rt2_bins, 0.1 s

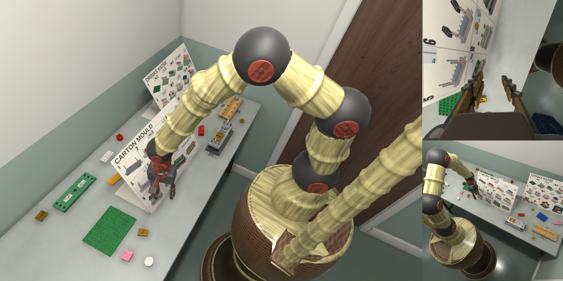R 443 206 116, 0 -2 -100, -90 -43 1, 47. Base. Camera 99 542 993, 31 -58 -75, -81 -58 11

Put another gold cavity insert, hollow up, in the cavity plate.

0 127 147 124 129 127 132 165 128 128 128
